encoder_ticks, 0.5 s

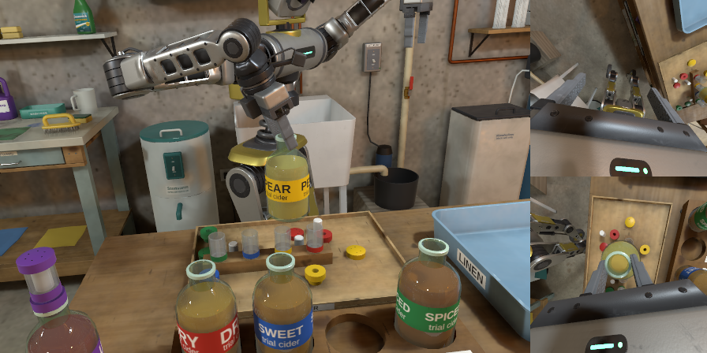R joints 88 107 -73 117 -65 88 -47, 299 -409 289, 19 34 -92, 87 -50 0, 40. L joints 136 34 -104 98 -51 97 -118, 383 127 427, 0 0 -100, 0 -100 0, 110. Torso joints 472. Base. Camera 717 -1050 529, -55 74 -38, 82 57 -5
3053,3268,1216,3383,1304,3051,1513,40,3592,2430,859,3160,1463,3155,703,110,472,0,0,2048

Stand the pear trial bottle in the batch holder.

3010,3155,1242,3241,1202,2994,1712,25,3593,2432,859,3163,1463,3154,703,110,472,0,0,2048
